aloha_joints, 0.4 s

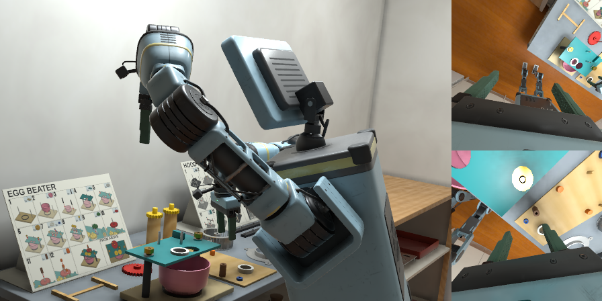R joints 126 72 -112 128 92 -91 14, 343 -349 982, -12 -10 -99, 66 -75 0, 63. L joints 152 31 -90 88 -52 112 -116, 406 161 1332, 0 0 -100, 0 -100 0, 110. Torso joints 464. Base. Camera -104 1510 1544, 24 -96 -16, -96 -26 9
[2.652, 0.547, -1.568, 1.528, -0.915, 1.960, -2.025, 1.00, 2.201, 1.259, -1.956, 2.242, 1.614, -1.586, 0.243, 0.58, 0.464, 0.000, 0.000, 0.000]

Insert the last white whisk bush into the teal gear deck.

[2.652, 0.547, -1.568, 1.528, -0.915, 1.960, -2.025, 1.00, 2.095, 1.463, -2.016, 2.193, 1.468, -1.577, 0.157, 0.58, 0.464, 0.000, 0.000, 0.000]
